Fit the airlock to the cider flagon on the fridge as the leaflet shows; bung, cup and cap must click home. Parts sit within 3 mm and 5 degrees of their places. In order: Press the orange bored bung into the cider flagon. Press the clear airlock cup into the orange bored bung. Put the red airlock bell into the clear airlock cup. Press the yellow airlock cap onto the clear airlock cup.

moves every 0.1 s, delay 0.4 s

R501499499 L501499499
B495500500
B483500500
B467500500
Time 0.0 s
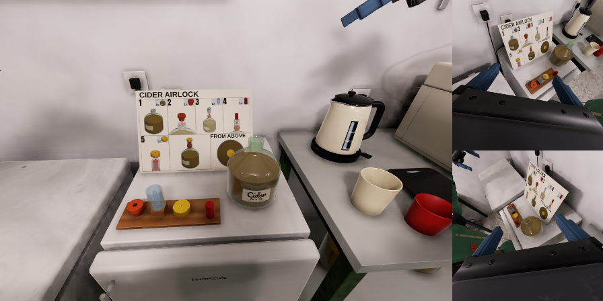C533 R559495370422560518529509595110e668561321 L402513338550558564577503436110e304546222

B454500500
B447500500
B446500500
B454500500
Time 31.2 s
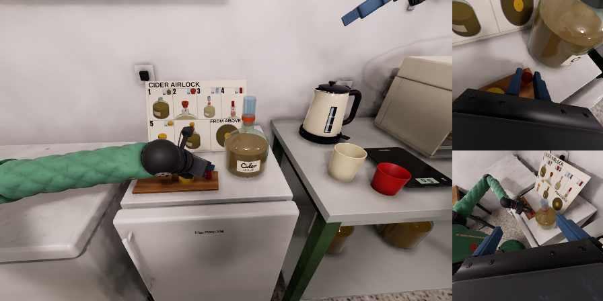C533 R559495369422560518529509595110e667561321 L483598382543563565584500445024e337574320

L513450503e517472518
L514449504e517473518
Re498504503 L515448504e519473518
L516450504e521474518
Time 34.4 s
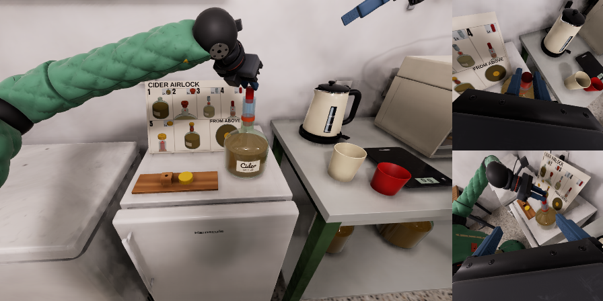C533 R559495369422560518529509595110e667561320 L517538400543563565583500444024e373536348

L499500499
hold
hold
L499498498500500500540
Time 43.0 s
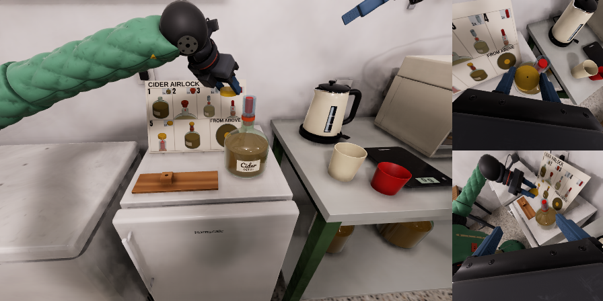C533 R559495369422560518529509595110e667561321 L501537394541568560583500444049e360537340

L516501505
L510502503
L506502502
L502503500
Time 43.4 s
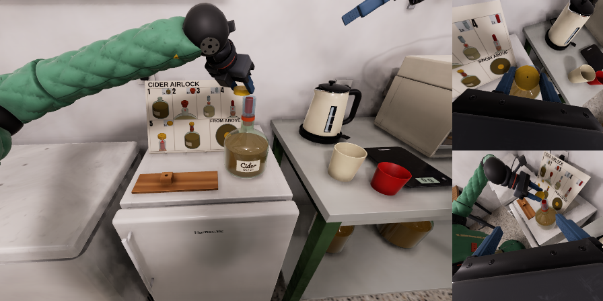C533 R559495369422560517529510595110e667561320 L512538398541568561583500444049e369536346

L501504499
L500504499
L499504499
L499504498
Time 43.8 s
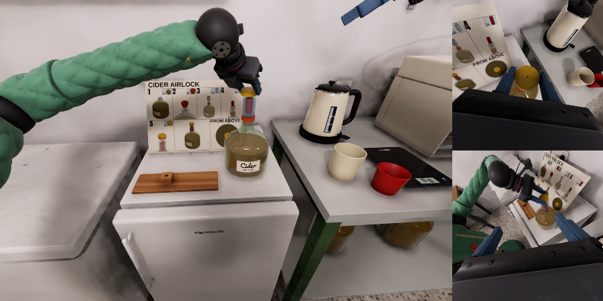C533 R559495369422560518529509595110e667561320 L516540400541568561583500444049e374536349

L499503498
L499501499
hold
hold
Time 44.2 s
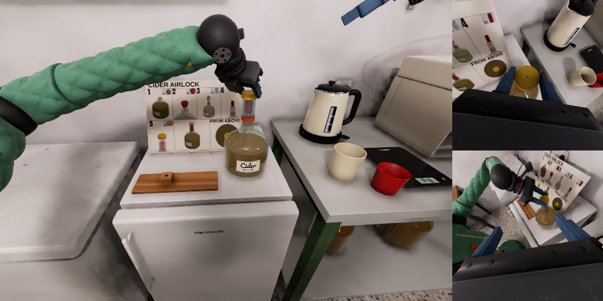C533 R559495369422560518529509595110e667561320 L517542400541568561583500444049e374538349

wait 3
L498498499
hold
hold
L499502498
L499505498
L499506499
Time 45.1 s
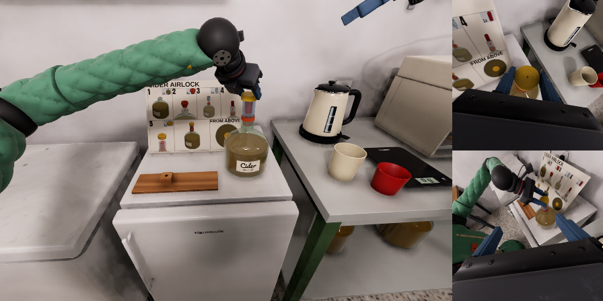C533 R559495369422560518529509595110e667561320 L517543400541568561583500444049e374538349

L499505499499500500500
L499505499
L499506500499500501500
hold
hold
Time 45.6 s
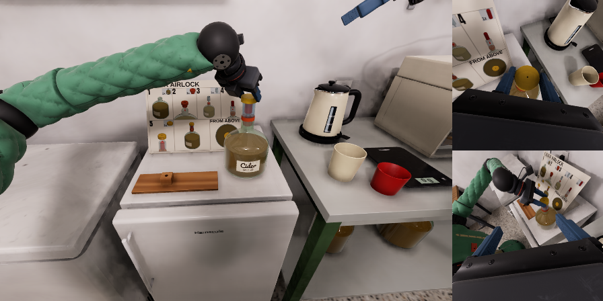C533 R559495369422560518529509595110e667561320 L517545400541568561583500444049e373539349

L499502499
L498499499500500500500
L498497499
L498495499
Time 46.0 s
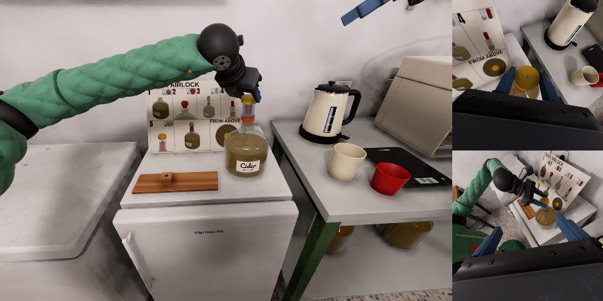C533 R559495369422560518529509595110e667561321 L517545401541568561583500444049e373540350

L498495499501500500500
hold
hold
L499498498500500500500
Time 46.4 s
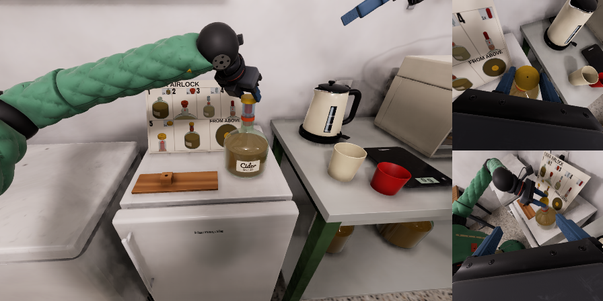C533 R559495369422560517529510595110e667561320 L516545400541568560583500444049e373540349

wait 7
L499499499500500500531
hold
hold
hold
L497496497
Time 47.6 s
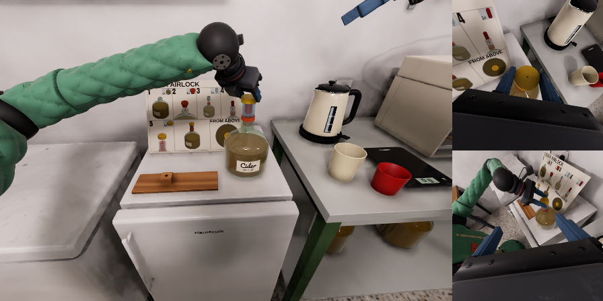C533 R559495369422560518529509595110e667561320 L517545400541568560583500444049e374540349

L491488488501500500500
L484480478
L476477469
L471478463
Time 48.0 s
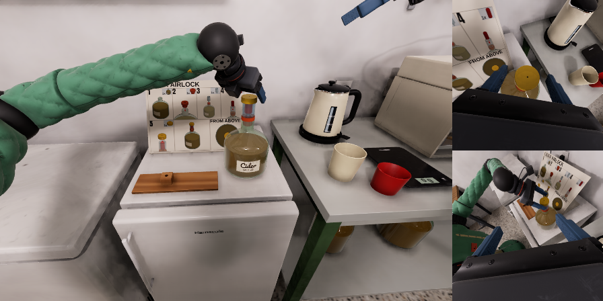C533 R559495369422560518529509595110e667561320 L517545400541568560583500444080e374540349

L467481461
L468486465e471495480
L474489472
L481492479
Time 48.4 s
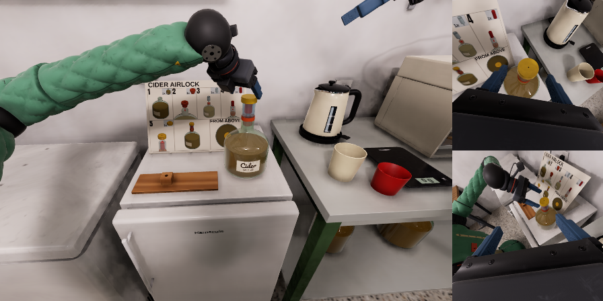C533 R559495369422560518529509595110e667561320 L511539393541568561583500444080e368537346

L491496488
hold
hold
hold
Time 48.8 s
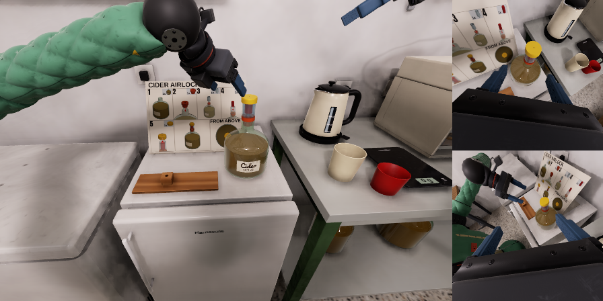C533 R559495369422560518529509595110e667561320 L499533379541567561583500444080e357533337

hold
hold
hold
hold
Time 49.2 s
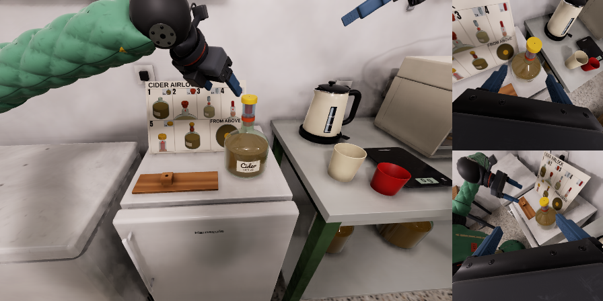C533 R559495369422560518529510595110e667561320 L497532376541568561583500444080e355533336

hold
hold
hold
hold
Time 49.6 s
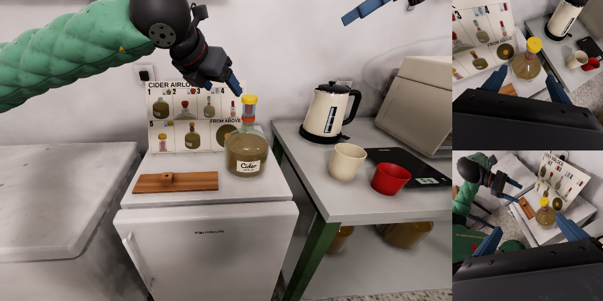C533 R559495369422560518529509595110e667561320 L497532376541568561583500444080e355533336

hold
hold
hold
hold
